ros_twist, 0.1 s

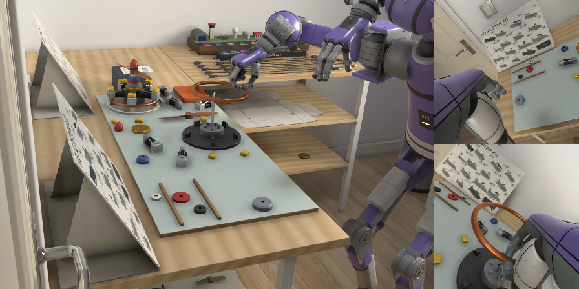R 508 -350 167, 20 1 -98, 97 -17 20, 0, tips 17 37 105, 19 55 108, 7 45 63, -10 43 56. L 483 -38 311, 0 0 -100, -100 0 0, 96, tips 15 12 123, 21 -106 124, 4 -106 125, -13 -107 122. Base. Camera 1491 741 675, -58 -70 -43, -78 62 6

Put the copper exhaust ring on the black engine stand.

right_twist: {linear: {x: -0.020, y: -0.059, z: -0.148}, angular: {x: 0.02, y: 0.13, z: -0.22}}
right_gripper: {position: 0.000}
right_thumb: {thumb_x: 0.000, thumb_y: 0.000, thumb_z: 0.000}
right_index: {index_x: 0.000, index_y: 0.000, index_z: 0.000}
right_middle: {middle_x: 0.000, middle_y: 0.000, middle_z: 0.000}
right_ring: {ring_x: 0.000, ring_y: 0.000, ring_z: 0.000}
left_twist: {linear: {x: 0.000, y: 0.000, z: 0.000}, angular: {x: 0.00, y: 0.00, z: 0.00}}
left_gripper: {position: 0.096}
left_thumb: {thumb_x: 0.000, thumb_y: 0.000, thumb_z: 0.000}
left_index: {index_x: 0.000, index_y: 0.000, index_z: 0.000}
left_middle: {middle_x: 0.000, middle_y: 0.000, middle_z: 0.000}
left_ring: {ring_x: 0.000, ring_y: 0.000, ring_z: 0.000}
cmd_vel: {linear: {x: 0.000, y: 0.000}, angular: {z: 0.00}}
